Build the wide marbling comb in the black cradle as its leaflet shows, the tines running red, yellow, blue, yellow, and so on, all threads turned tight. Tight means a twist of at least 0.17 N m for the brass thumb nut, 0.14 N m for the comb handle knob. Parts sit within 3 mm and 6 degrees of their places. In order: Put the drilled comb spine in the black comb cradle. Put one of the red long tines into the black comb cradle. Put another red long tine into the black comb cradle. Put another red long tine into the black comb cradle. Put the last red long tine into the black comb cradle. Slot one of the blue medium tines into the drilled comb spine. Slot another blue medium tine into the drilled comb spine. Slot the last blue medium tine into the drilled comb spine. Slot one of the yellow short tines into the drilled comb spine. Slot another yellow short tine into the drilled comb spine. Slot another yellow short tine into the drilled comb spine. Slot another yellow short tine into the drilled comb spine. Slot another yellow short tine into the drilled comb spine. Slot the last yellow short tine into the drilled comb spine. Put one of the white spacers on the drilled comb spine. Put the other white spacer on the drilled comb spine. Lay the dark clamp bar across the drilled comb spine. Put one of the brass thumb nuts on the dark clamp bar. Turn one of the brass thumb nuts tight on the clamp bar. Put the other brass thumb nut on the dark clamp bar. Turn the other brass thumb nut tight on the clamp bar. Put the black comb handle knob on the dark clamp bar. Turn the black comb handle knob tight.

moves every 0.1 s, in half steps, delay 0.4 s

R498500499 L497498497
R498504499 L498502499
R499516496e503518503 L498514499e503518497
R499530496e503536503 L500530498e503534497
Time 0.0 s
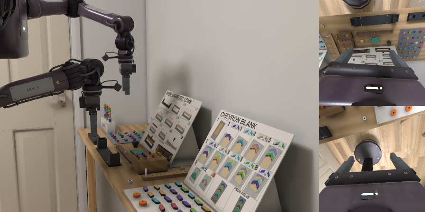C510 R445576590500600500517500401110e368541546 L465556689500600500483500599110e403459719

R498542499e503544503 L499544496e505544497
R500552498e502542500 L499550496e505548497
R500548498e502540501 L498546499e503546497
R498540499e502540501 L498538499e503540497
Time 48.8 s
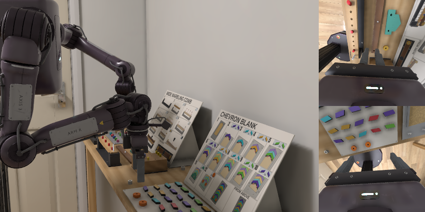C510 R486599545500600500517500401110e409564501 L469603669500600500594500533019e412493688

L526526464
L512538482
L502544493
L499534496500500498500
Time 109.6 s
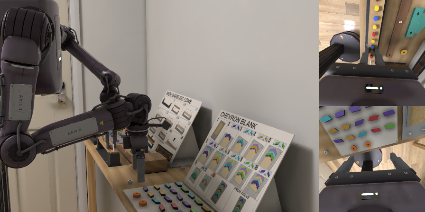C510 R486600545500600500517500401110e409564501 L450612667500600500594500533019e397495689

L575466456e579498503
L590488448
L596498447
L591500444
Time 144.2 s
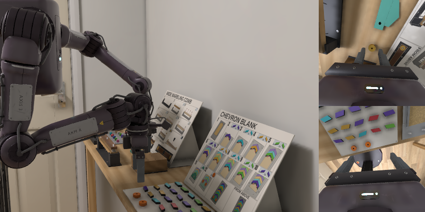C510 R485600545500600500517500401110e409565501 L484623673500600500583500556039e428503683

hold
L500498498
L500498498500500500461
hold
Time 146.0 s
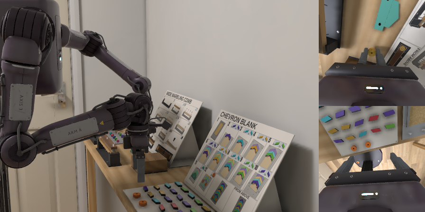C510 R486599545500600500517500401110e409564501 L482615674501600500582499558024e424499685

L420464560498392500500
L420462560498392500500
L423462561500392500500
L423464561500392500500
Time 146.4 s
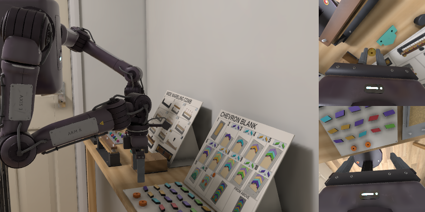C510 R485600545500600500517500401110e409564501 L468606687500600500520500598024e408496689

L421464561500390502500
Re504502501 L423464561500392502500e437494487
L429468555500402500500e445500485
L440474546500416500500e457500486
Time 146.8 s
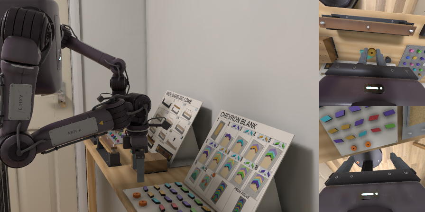C510 R485600545500600500517500401110e409564501 L450598701500600500440500580024e389492688

L451490535500434500500
L465506525500452500500
L481514513500474500500
L493516504
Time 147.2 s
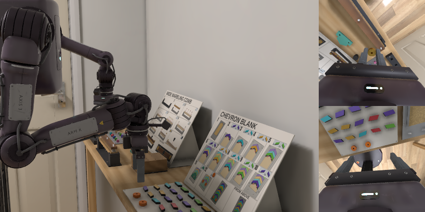C510 R485600545500600500517500401110e409565501 L436592713500600500402500521024e376491685

L500510498
hold
hold
L497498497
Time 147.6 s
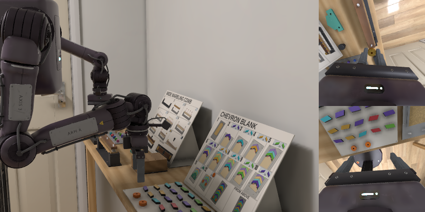C510 R486600545500600500517500401110e409565501 L432595716500600499400500505024e375491685

hold
hold
L500498498
hold
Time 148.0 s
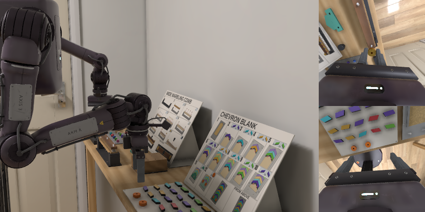C510 R485599545500600500517500401110e409565501 L432595716500600499400500505024e375491685

hold
L500508498
L500518498
L500524498
L500526498502500500500
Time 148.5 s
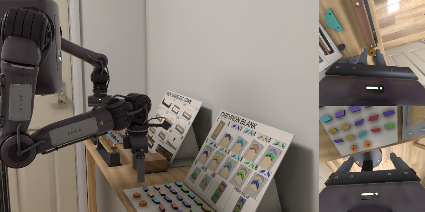C510 R486600545500600500517500401110e409565501 L432596716500600499400500505024e375491685

L500524498
L500520498
L497516497
L497512497
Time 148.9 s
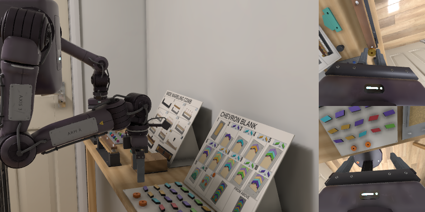C510 R486600545500600500517500401110e409565501 L433601716500600500400500505024e378491686

hold
L500500498
hold
hold
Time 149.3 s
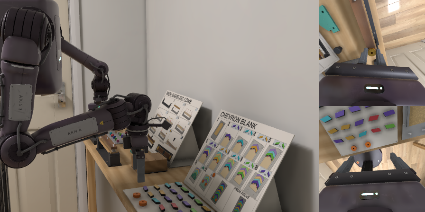C510 R486599545500600500517500401110e409565501 L433605716500600500400500505024e380491687

L500500498500550500500
L500500498500600500500
L498500499500616500500
L498500499500618500500
L498500499502618500500
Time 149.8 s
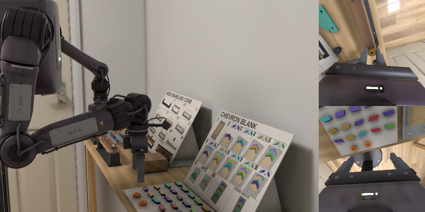C510 R485600545500600500517500401110e409565501 L433605716500600500401500510024e380491687

L500500498502618500500e504504501
L500500498500618500500
L500500498500618500500
L500500498502618500500
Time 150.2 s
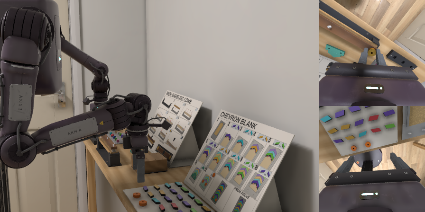C510 R486600545500600500517500401110e409565501 L432605716500600500445500583024e381490687

L500500498502618500500
L500500498500618500500
L500500498500618500500
L500500498502618500500
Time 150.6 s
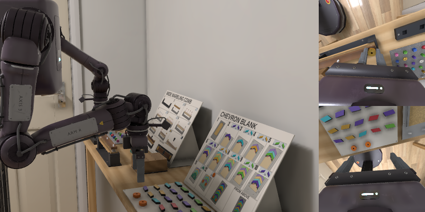C510 R485599545500600500517500401110e409565502 L432605717500600500541500591024e381490687

L498498499500500500500
hold
hold
hold
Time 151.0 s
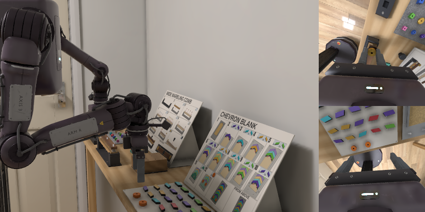C510 R486600545500600500517500401110e409565502 L433605717500600500597500524024e382489687

hold
R500500498500502500500
R500500498500510500500
R498502499500520500500
R497504497500528500500
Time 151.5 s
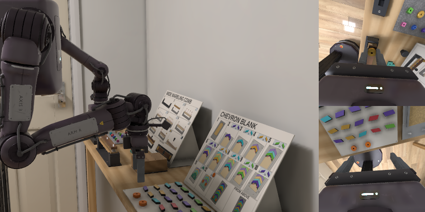C510 R486600545500600500517500401110e409565501 L433605717500600500589500545024e382489687

R499506496500534500500
R500506498500536500500
R498506499500534500500
R498506499500534500500
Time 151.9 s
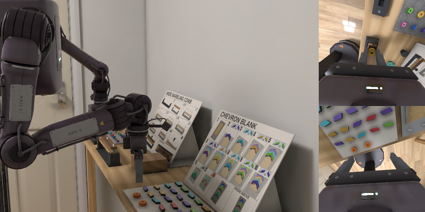C510 R485600545500600499499499400110e409565500 L433605717500600500589500545024e382489687

R498504499502536500500
R500504498502530500500
R499504496500522500500
R497502497500514498500
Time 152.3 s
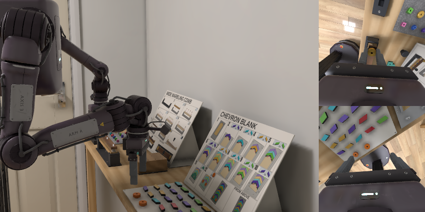C510 R486602545500600499476499403110e410565498 L433605717500600500589500545024e382489687

R498500499
R498498499500500500500
hold
R500500498 L500498498500508500500
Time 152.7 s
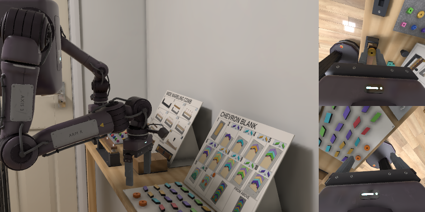C510 R485603545501600500458500409110e411565496 L432605717500600500589500545024e382489687

L500498498500546500500
L500500498500588500500
L500500498500606500500
L500500498500608500500
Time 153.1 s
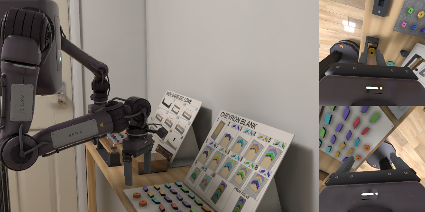C510 R486603545500600500458500409110e411565496 L433605717500600500592500538024e382489687

L499500496500608500500
L499500496500610500500
L499500496500610500500
L499500496500610500500
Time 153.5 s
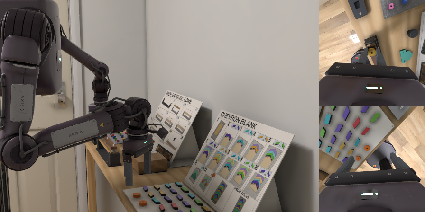C510 R486603545500600500458500409110e411565496 L433605717500600500595500470024e383489687

Re504500501 L499500496500608500500e500506500
L499500496500608500500
L499500496500610500500
L499500496500610498500
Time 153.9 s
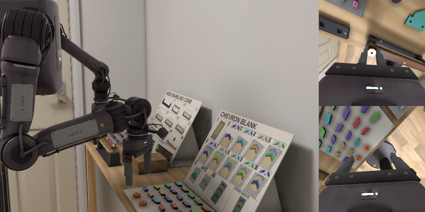C510 R486603545500600500458500409110e411565496 L433606717500600500531500405024e383488687

L499500496500608498500
L499500496500600500510
L499500496500562500509
L500500498500522500500
